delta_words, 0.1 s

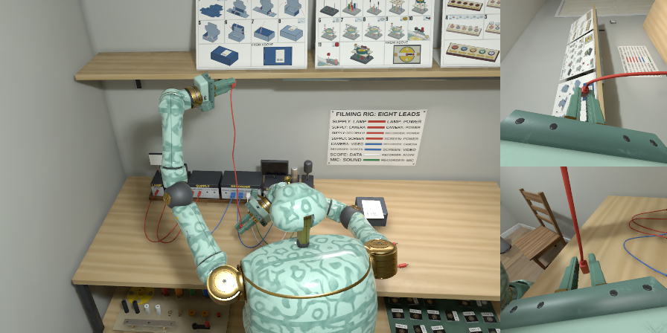R -90 1128 1221, -77 48 -42, -51 -6 86, 19. L -87 557 1289, 85 -5 53, -8 97 22, 11. Base. Camera 1262, -3 57 82, 100 4 0

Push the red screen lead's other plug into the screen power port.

R right 7 up 4 away 4 tipaway 0 L right 0 close 11 B500500500
